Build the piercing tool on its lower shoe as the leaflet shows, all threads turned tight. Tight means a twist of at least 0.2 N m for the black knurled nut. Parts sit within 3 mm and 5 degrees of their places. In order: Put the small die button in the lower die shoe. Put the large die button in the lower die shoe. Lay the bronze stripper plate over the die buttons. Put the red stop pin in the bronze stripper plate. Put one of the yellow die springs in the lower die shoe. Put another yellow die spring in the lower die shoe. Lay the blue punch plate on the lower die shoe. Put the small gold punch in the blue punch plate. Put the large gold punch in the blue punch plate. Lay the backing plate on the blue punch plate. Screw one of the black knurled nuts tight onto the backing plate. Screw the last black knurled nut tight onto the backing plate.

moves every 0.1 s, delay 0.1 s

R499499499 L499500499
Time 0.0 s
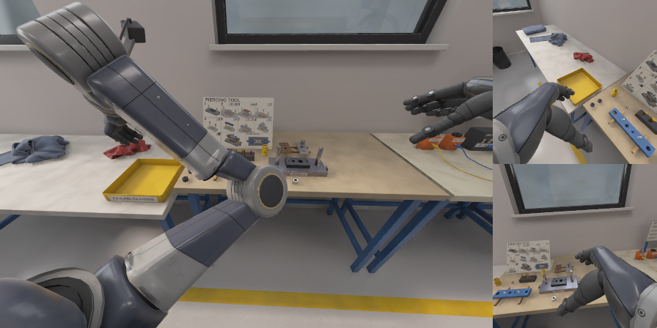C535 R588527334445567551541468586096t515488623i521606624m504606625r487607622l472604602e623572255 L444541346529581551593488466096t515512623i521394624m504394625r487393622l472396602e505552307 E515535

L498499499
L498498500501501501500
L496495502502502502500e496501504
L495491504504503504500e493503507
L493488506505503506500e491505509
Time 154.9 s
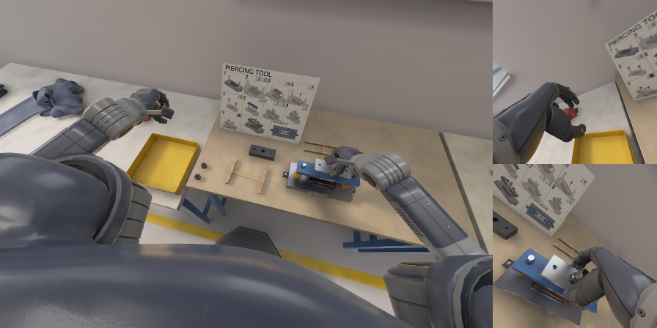C562 R581632321500600501524499597044t515515625i523575625m506575626r490543556l478541551e618593229 L429602358497594534508534406043t515482624i524425626m506425626r490460566l479461559e380570257 E514562

hold
R500499499499500500500
R500501499
R500502499
R500503499500499500500t501529493i499485497
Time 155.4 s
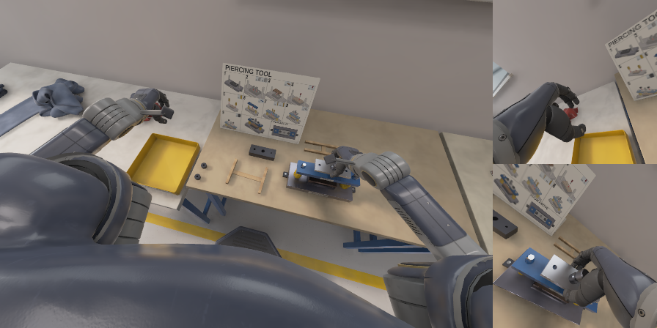C562 R581633321500600500524500597044t515515625i523575625m506575626r490543556l478541551e618593229 L429602358497594534508534406043t515482624i524425626m506425626r490460566l479461559e380570256 E514562

R500503499
R500503498
R500502498
R500502499
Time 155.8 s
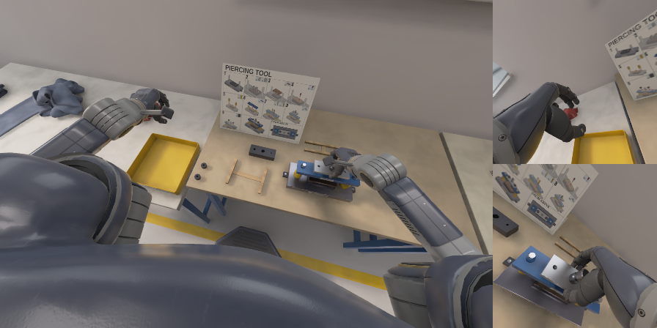C562 R581635321500600500523501597044t515516625i524575625m507575626r490543556l478541551e617594229 L429602358497594534508534406043t515482624i524425626m506425626r490460566l479461559e380570256 E514562

R499503499
R499503498
R500503498
R500503499
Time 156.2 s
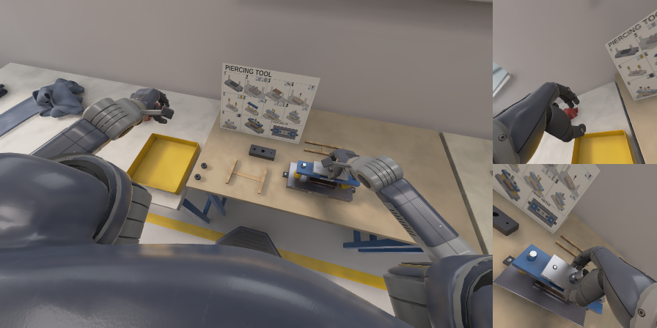C562 R581638321500600500523501597044t515516625i524575626m507575626r490543556l478541551e617595228 L429602358497594534508534406043t515482624i524425626m506425626r490460566l479461559e380570256 E514562

R500503499
R499502498
R500500498
hold
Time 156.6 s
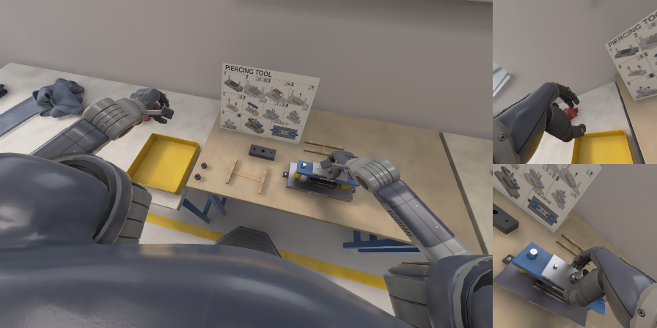C562 R581640321500600500523501597044t515516625i524575626m507575626r490543556l478541551e616595228 L429602358497594534508534406043t515482624i524425626m506425626r490460566l479461559e380570256 E514562

R500498499
hold
R500500499t501524495i499488498m499488496
Rt500509499i500495499m500495499
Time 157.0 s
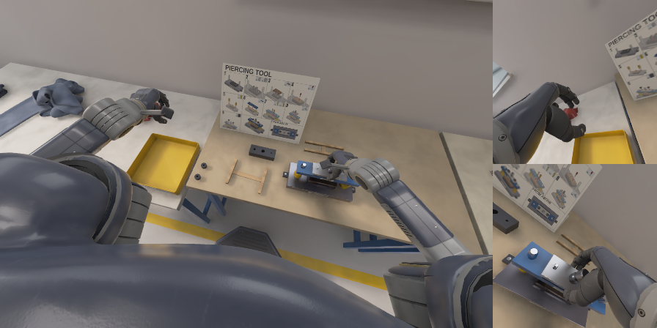C562 R581640321500600500523500597044t515515625i524575626m506575626r490543556l478541551e616596228 L429602358497594534508534406043t515482624i524425626m506425626r490460566l479461559e380570256 E514562

R500500498t500499500i500501500m500501500
Rt500498500i500502500m500502500
Rt500497500i500503500m500503500
Rt500497500i500504500m500504500
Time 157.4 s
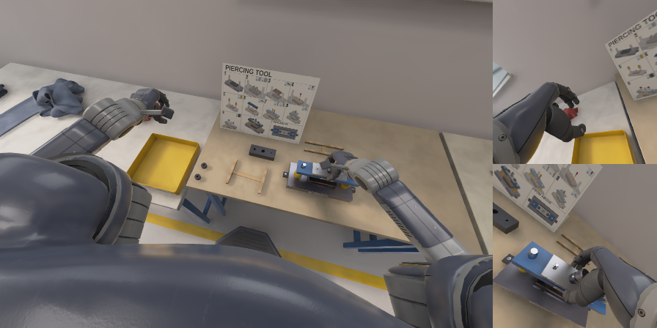C562 R581640321500600500523500597050t515513625i524577626m506577626r490543556l478541551e616596228 L429602358497594534508534406043t515482624i524425626m506425626r490460566l479461559e380570257 E514562

Rt500493500i500509500m500510500r500498503l501498502
Rt500495500m500508500r500498506l501498505
Rr500498506l501498505
Rr500500503
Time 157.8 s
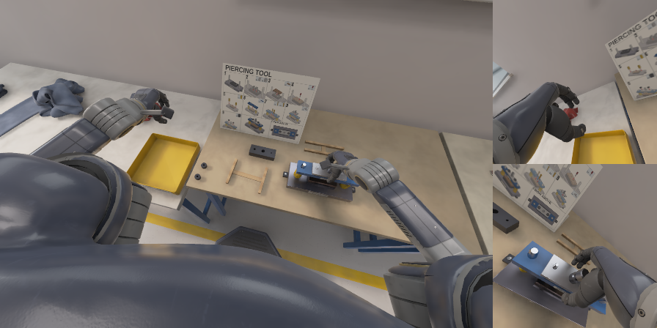C562 R581640321500600500523501597064t515507625i524586626m506586626r490540561l479539555e616596228 L429602358497594534508534406043t515482624i524425626m506425626r490460566l479461559e380570257 E514562

Rt500501500r500500502l500500502
R499498499t500503500i500498500m500496500r500500504l500500503 L502499499500501500500
R497486499t500504500i500496500m500495500l500500503 L514502500500505500500
R493473499502499501500t500504500m500495500e506492507 L529506502500509500500e501504518
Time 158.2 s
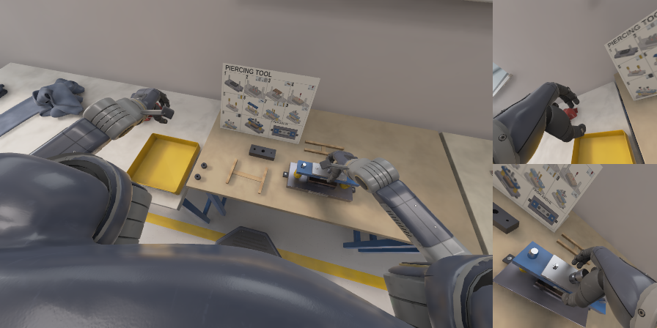C562 R580638321500600500523500597060t515509625i524584626m506583626r490540565l479539559e617595229 L432603359498594534505534406043t515482624i524425626m506425626r490460566l479461559e380570258 E514562

R477472499505497502500t500504500i500496500m500495500e503497509 L540509504500513500500e501504525
R459477500508495503500t500503500i500495500m500496500e495508512 L543510504500516500500e502503526
R445486500510494504500t500504500e487519515 L534507503500513500500e502503522
R438494500512493505500t500499500i500500499e482524514 L522504501500508500500e502503515
